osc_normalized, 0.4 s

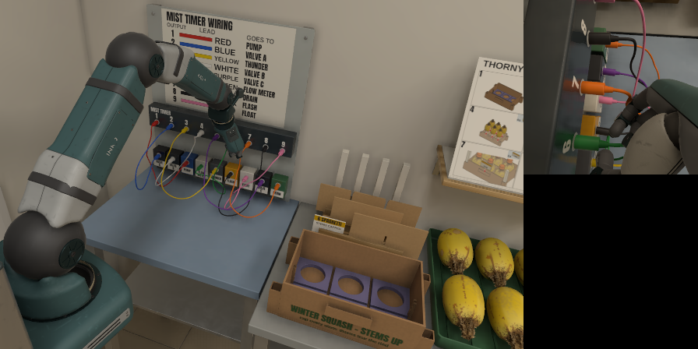R 731 103 206, 51 59 -63, -7 -71 -71, 9, tips 18 30 107, 18 64 108, 6 43 74. Camera -190 -500 779, 76 39 -52, 50 -86 9

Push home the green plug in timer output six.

[0.084, 0.018, 0.000, 0.000, 0.000, 0.000, 0.81, 0.000, 0.000, 0.000, 0.000, 0.000, 0.000, 0.000, 0.000, 0.000]
